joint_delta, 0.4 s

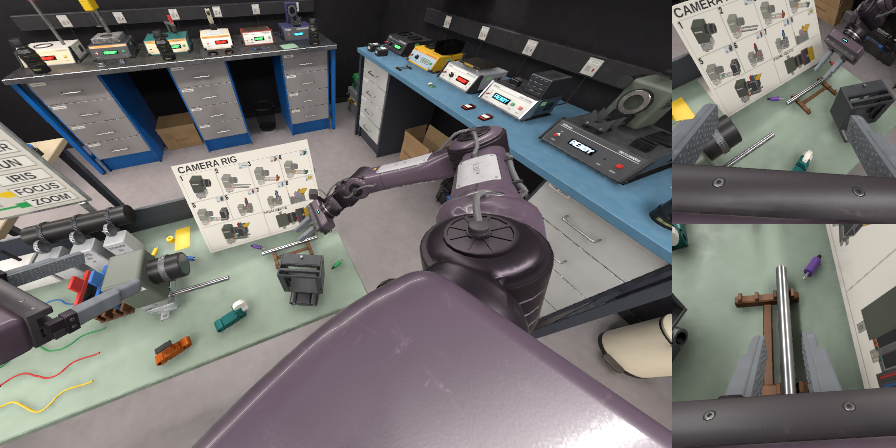R joints 65 74 -101 88 -18 34 -132, 501 -296 69, 34 71 -61, 90 -43 0, 30. L joints 50 63 -33 126 -59 9 -101, 471 79 365, 34 -78 -53, -92 -38 -3, 110. Torso joints 823. Base. Camera 107 -56 678, 43 -45 -78, -72 -69 0

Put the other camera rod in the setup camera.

R497435465466552476528500 L501500501500499500501500 T499 B500500500
